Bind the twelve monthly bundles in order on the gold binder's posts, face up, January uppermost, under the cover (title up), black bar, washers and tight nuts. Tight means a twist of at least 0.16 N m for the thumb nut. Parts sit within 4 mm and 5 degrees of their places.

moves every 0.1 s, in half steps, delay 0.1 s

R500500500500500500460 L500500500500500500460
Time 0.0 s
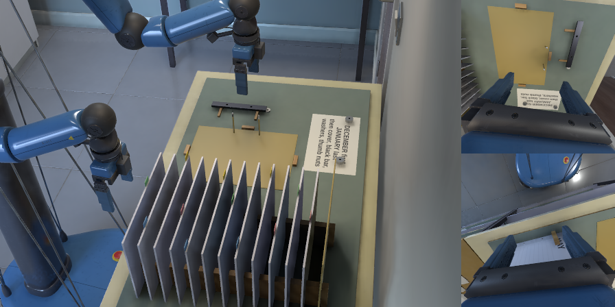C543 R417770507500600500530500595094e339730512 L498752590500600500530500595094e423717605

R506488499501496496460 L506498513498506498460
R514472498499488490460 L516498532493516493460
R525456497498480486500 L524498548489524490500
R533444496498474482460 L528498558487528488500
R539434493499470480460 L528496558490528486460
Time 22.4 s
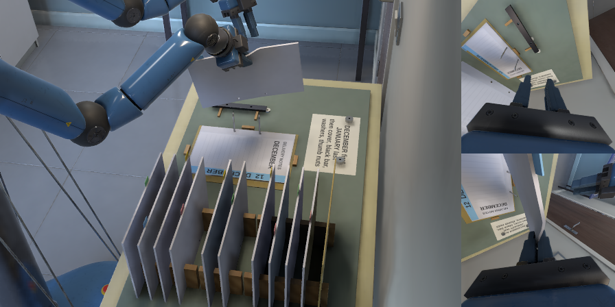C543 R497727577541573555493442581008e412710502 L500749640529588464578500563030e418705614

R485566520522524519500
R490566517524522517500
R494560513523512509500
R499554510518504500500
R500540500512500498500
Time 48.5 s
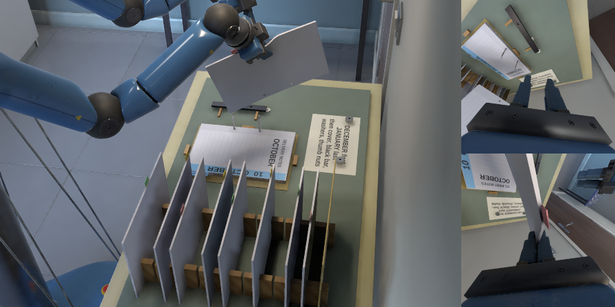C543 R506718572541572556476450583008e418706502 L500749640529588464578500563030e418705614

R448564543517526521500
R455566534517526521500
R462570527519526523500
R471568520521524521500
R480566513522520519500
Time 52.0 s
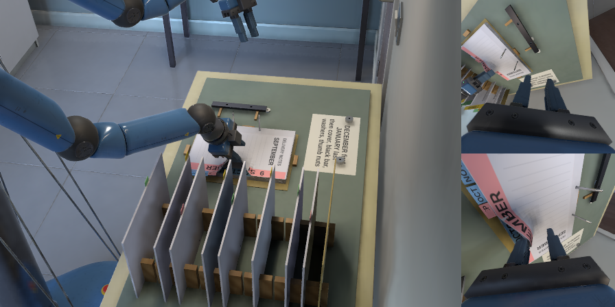C543 R489791562536585538518453587036e405716497 L500749640529588464578500563030e418705614

hold
R497506479490500503513
R492510458477500505500
R490502452473500506500
R488490452473500506500
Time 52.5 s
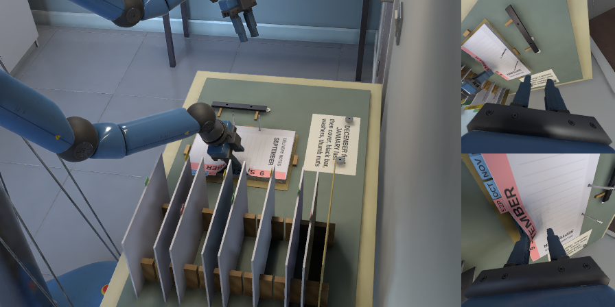C543 R488792555534590527519466592042e404716497 L500749640529588464578500563030e418705614

R490470452475500505500
R492454456477498503472
R495442465480486499500
R500436474482474496500
R505434476485468494500
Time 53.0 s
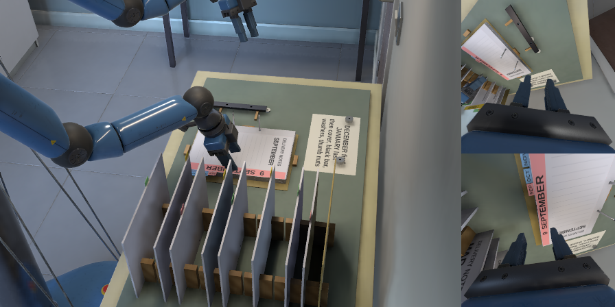C543 R486779545532594511510485598035e401719494 L500749640529588464578500563030e418705614

R507430477489464492500
R507428475493462493500
R506428471495464493500
R505428466497464494500
R501430462497462494500
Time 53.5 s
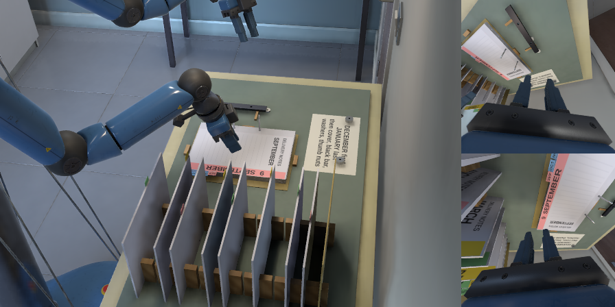C543 R488759537534593516475492596021e400721490 L500749640529588464578500563030e418705614

R496436453497462494500
R491442448497464492500
R485450444499464492500
R478456437499464494500
R473466432497462494500
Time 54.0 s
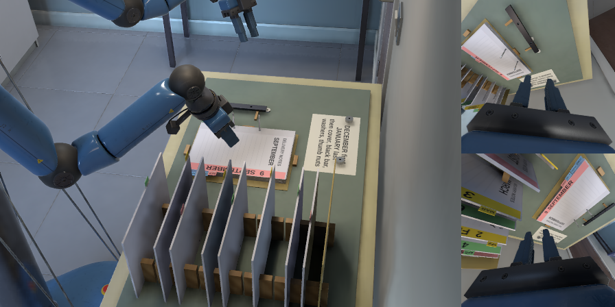C543 R486745524533591526445496584021e398723484 L500749640529588464578500563030e418705614

R467476431497462492500
R461486432497464492500
R457494432497464494500
R456500436495462493500
R455506441495462491500
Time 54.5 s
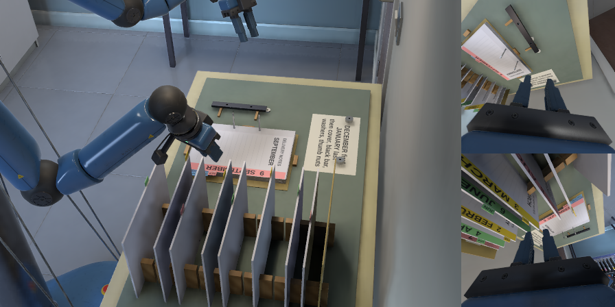C543 R475740505529589535419503559021e390726475 L500749640529588464578500563030e418705614

R456510450495464491500
R459514458495464493500
R466516467493464493500
R473520474493468495500
R484524484492482497500
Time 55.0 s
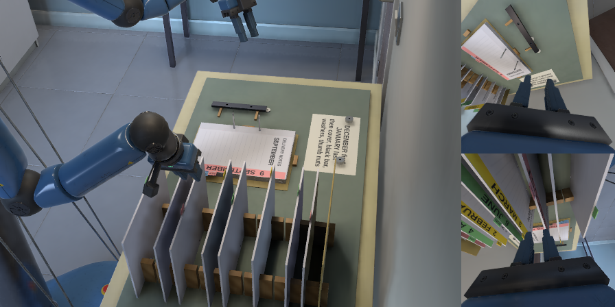C543 R465744493523589539405513528021e381728470 L500749640529588464578500563030e418705614

R493526491492494501500
R499516496
hold
hold
R499518496496500501500
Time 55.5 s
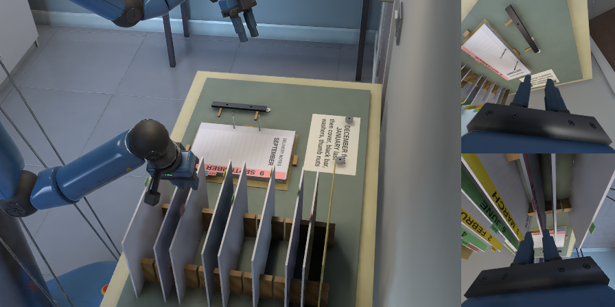C543 R463748491521591537403513522021e379729470 L500749640529588464578500563030e418705614

R497540490490500501500
R496556485486500502500
R496560485485500504500
R498548488488500502500
R497530492492502501500
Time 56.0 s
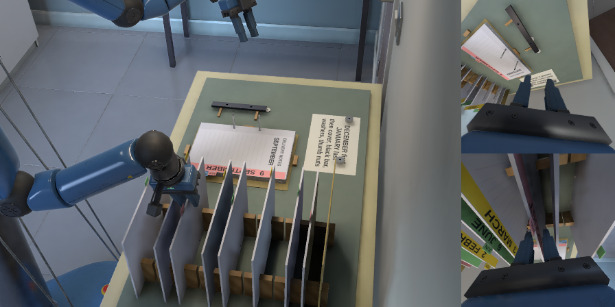C543 R463760488519594527403513520021e376729471 L500749640529588464578500563030e418705614

R499514496
R500504498498500500500
hold
R498498500500500500478
hold
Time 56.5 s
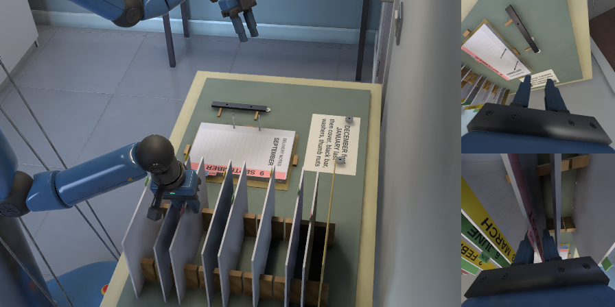C543 R462763487519595524403514520021e375729471 L500749640529588464578500563030e418705614

R500500500
hold
hold
hold
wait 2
R499478504
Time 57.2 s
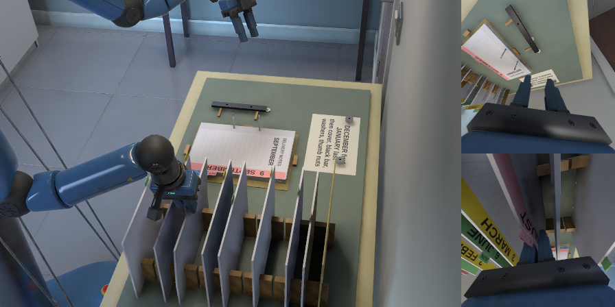C543 R462763487519595524403514520008e375729471 L500749640529588464578500563030e418705614

R501454508
R505434521508500499500
R508420533517500496500
R509412550521500495500
R514412562525502495500
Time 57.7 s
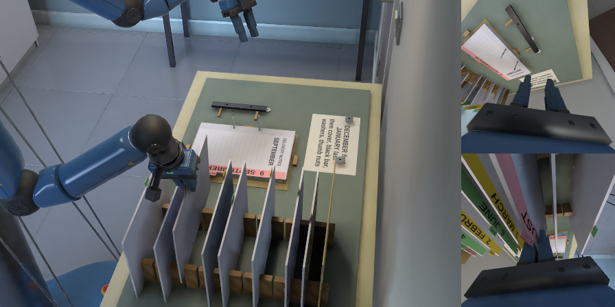C543 R464748493521593532403514522008e379729471 L500749640529588464578500563030e418705614

R521418567528510500500
R531426569528518504500
R539436570525524507500
R543444570525528511500
R545450569522530513500
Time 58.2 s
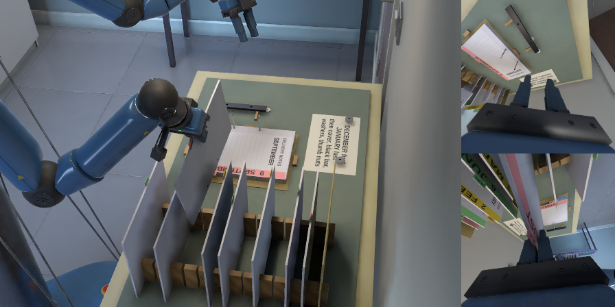C543 R473726514525582551409502541008e394725475 L500749640529588464578500563030e418705614

R547458571518530515500
R547464573518530515500
R542470574516530514500
R538478574516530514500
R534486575516532516500
